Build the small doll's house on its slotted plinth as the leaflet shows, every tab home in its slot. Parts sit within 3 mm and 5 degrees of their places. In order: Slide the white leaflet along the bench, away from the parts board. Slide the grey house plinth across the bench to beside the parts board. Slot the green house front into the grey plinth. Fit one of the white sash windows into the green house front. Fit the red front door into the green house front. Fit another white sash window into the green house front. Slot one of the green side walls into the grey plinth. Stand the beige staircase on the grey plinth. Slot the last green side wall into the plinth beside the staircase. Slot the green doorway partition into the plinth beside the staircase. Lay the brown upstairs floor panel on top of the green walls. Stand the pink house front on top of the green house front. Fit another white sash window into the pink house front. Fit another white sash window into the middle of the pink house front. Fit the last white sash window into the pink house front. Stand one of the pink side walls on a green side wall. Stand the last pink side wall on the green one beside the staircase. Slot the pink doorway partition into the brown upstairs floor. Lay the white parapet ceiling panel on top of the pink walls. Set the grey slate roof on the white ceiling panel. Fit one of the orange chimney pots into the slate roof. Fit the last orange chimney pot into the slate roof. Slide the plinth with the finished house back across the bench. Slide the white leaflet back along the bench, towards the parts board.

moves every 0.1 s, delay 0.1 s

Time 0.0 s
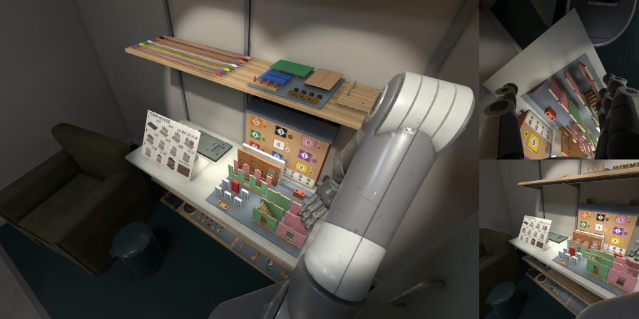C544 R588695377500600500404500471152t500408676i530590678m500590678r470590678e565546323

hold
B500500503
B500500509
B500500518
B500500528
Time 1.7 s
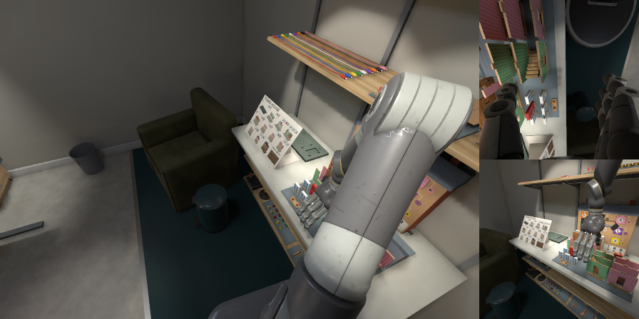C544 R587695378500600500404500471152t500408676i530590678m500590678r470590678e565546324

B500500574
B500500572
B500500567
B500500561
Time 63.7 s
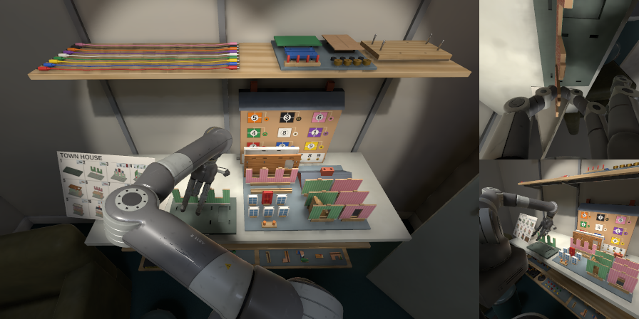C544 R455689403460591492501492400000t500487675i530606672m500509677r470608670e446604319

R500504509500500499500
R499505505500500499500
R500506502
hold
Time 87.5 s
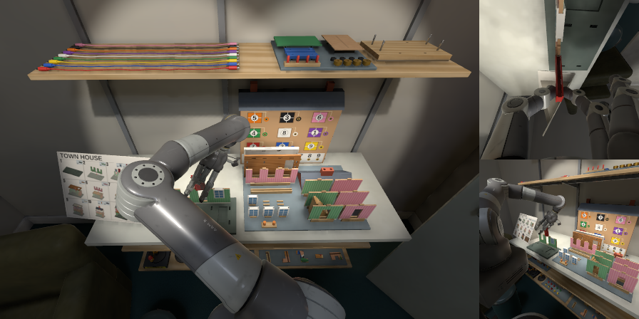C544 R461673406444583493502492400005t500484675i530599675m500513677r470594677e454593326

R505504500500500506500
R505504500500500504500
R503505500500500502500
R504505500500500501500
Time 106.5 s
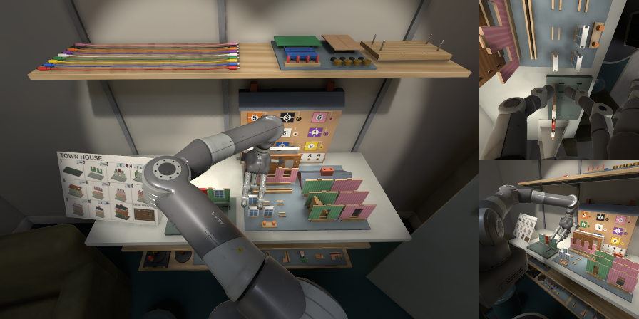C544 R516682404480598493501493400018t500479676i530624657m500520678r470623659e462601339

R550501498499500495500
R550501498499500496500e521506520
R550502498500500496500e523506520
R550502498500500496500e524504519
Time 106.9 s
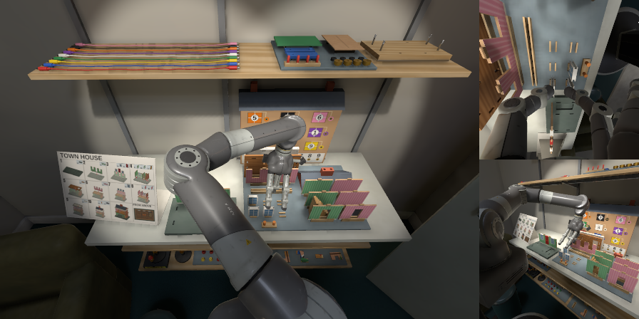C544 R539683403486599492501492400018t500479676i530624657m500520678r470623659e472601348

R550501498500500496500
R550502498500500495500
R549502498500500495500
R550502498500500496500
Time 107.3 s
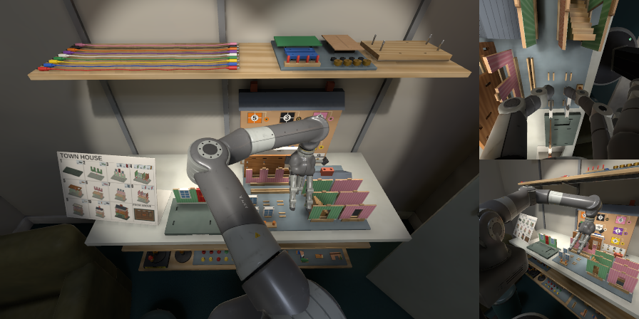C544 R561684402492599491501492400018t500479676i530624657m500520678r470623659e484603357

R549502498500500496500
R548502497500500496500e527509513
R539501498501500496500
R529501498501500497500
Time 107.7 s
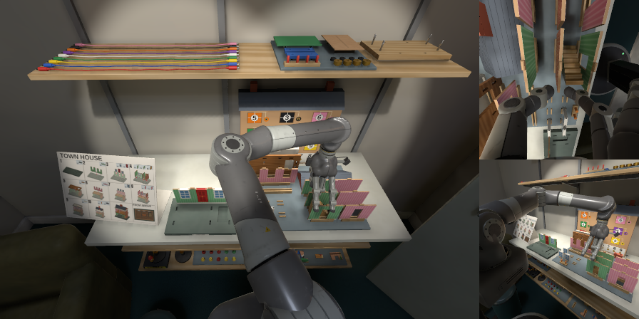C544 R584685401497600491501491400018t500479676i530624657m500520678r470623659e498605364

R517500499
R506500500500500499500
hold
hold
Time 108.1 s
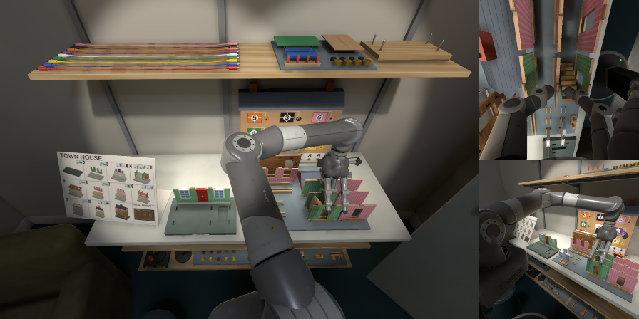C544 R592685401499600491501491400018t500479676i530624657m500520678r470623659e503606366

hold
hold
hold
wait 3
R500509500
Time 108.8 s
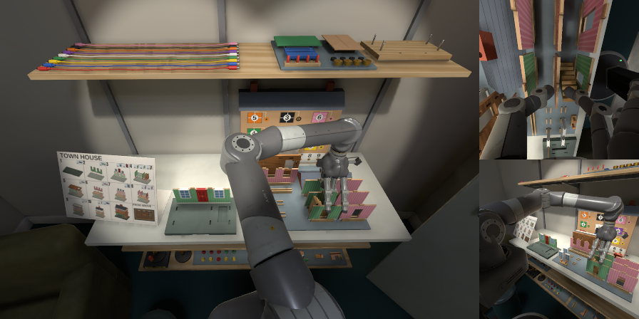C544 R592685401500600491501491400018t500479676i530624657m500520678r470623659e503606366

R500517500
R500519500
R500516500
R500509499
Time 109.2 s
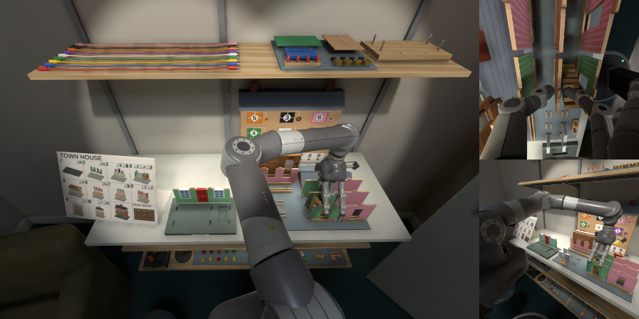C544 R592693401500600491501491400018t500479676i530624657m500520678r470623659e503611367

hold
hold
Rt500504500m500496500r500502498
Rm500495500
Rt500505500m500495500
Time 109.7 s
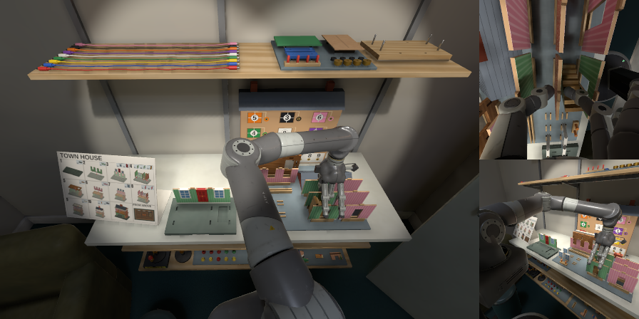C544 R592693401500600491501491400013t500481676i530624657m500517678r470622659e503611367

R500500500t500505500m500495500
Rt500505500m500495500
Rt500505500m500495500
Rt500505500m500495500
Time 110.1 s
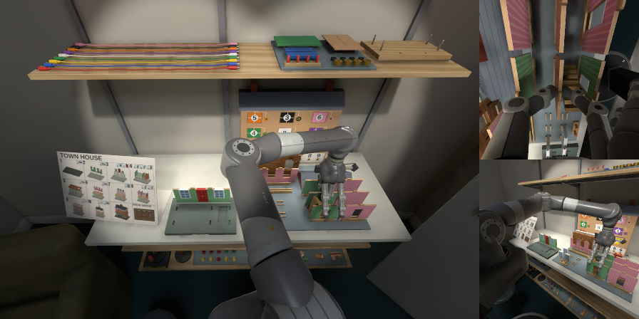C544 R592693401500600491501491400004t500485676i530624657m500512679r470622660e503611367

Rt500504498i500499501m500492496r500502498
Rt500512494i500494505m500479489r500499501
Rt500519489i500493506m500468481r500495504
Rt500521488i500492506m500467480r500492506
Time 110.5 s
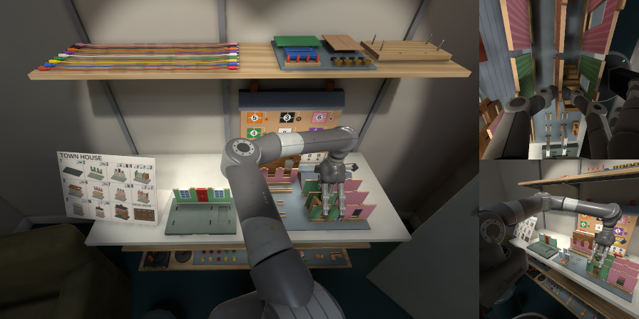C544 R592693401500600491501491400000t500487675i530620661m500510678r470620661e503611367

Rt500521489i500492506m500466480r500491506
Ri500492506r500492506
Ri500492505r500492505
Ri500492505r500492505
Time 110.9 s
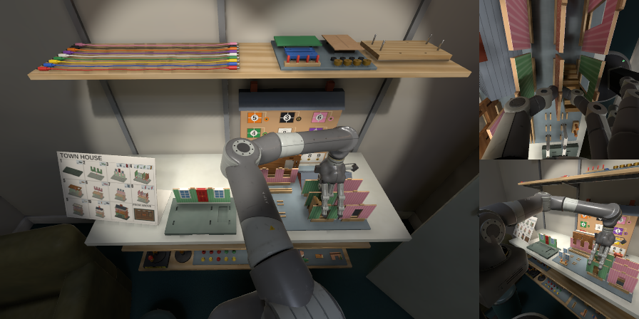C544 R592693401500600491501491400000t500488675i530612667m500510677r470611668e503611367

R500498500i500492505
R500489500i500492505r500494503
R497479500500499500500i500492505r500494503
R484475500501494500500e484484492
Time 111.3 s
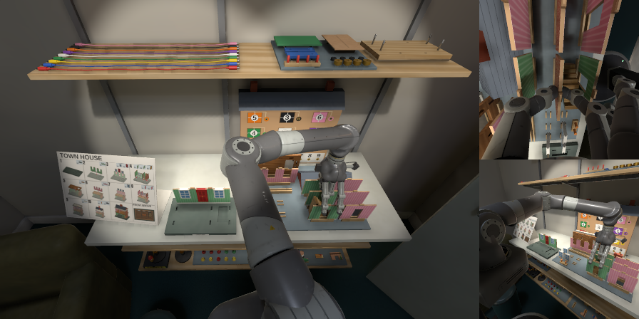C544 R592690401500600491501491400000t500488675i530602673m500510677r470602673e503610366

R470474500501488500500i500496502r500495502e473482487
R460475499500485500500
R455477497500485500500r500496502
R452481495499485501500
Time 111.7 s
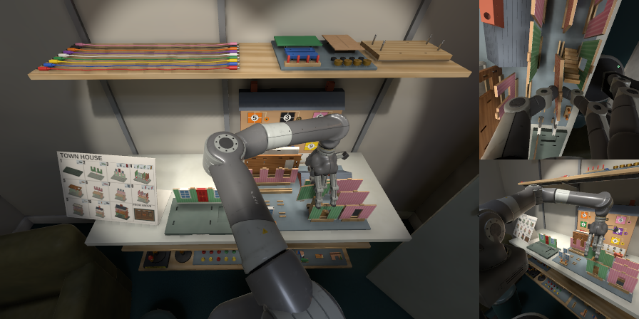C544 R575678400502600493522493403000t500488675i530597676m500510677r470596675e487598358

R450484494499485501500i500499500
R450487493499486501500
R449490492499486501500e466488469
R449493492500486501500i500498500e466494468
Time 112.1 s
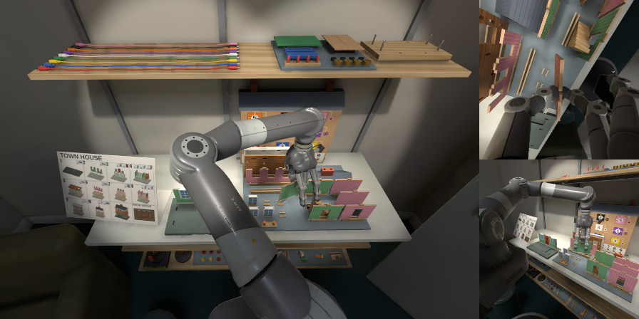C544 R553672397503600493543493410000t500488675i530596676m500510677r470595676e471591344

R448495492500487501500e469493466
R448497492499487500500e472492465
R449499492499486500500e473495465
R449501492500486500500e475498465
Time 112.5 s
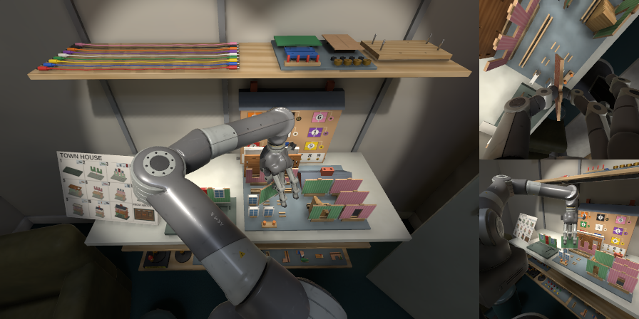C544 R532670394504600494559493420000t500488675i530594676m500510677r470595676e460589332

R448502491500487501500e478498464
R448502491499487501500e480500465
R449503492499486500500
R449504492500486500500
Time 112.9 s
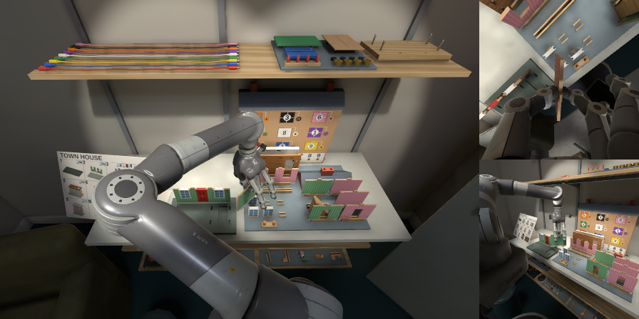C544 R509671390505600495575492434000t500488675i530594676m500510677r470595676e450589316

R448504492500487500500
R448504492500487500500
R449506493500486500500
R449507494500486500500e491508476
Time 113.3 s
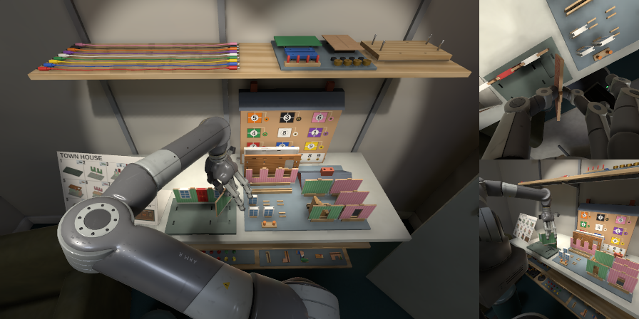C544 R483674387508600496589492454000t500488675i530594676m500510677r470595676e442590298

R449507495500486500500
R448508496500486500500
R449510497500486500500
R450512497500486500500
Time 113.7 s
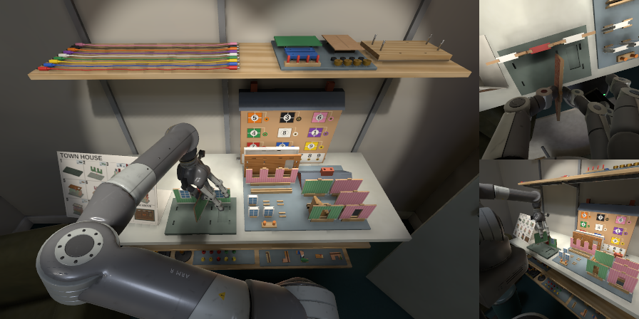C544 R462677385509600498596491472000t500488675i530594676m500510677r470595676e440593291

R450515497500487500500e495513491
R452518497500487501500e494518493
R457520498500488501500e495518496
R467517499500491500500e497513499
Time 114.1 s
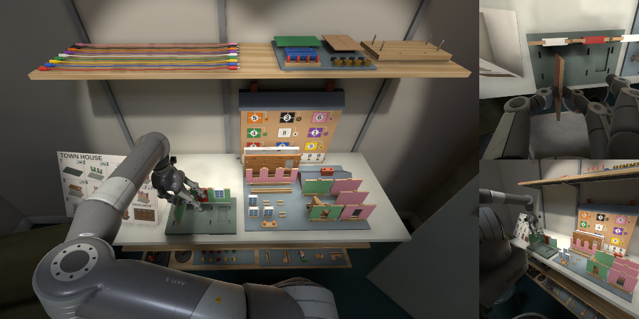C544 R438686384510599499599490495000t500488675i530594676m500510677r470595676e437602287

R478512499500494500500
R489505500500497501500
hold
hold
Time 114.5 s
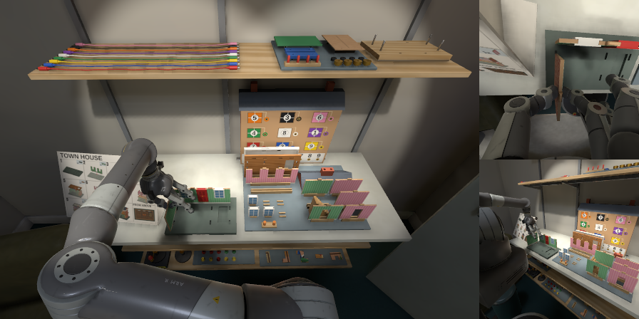C544 R432689384510599500599490500000t500488675i530594676m500510677r470595676e436604287

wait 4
R500500500
hold
hold
R500502505
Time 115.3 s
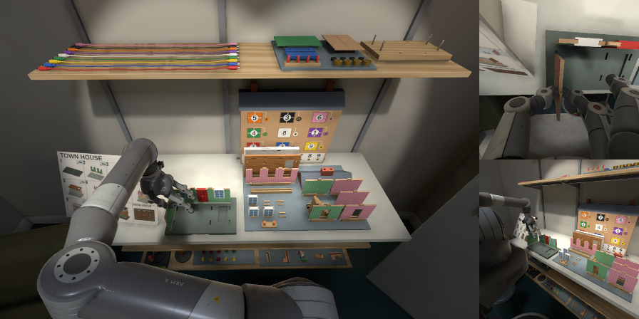C544 R432689384510600500600490500000t500488675i530594676m500510677r470595676e436604287

R500503511500499499500
R500504513
R499504511500500499500
R500505507501500499500
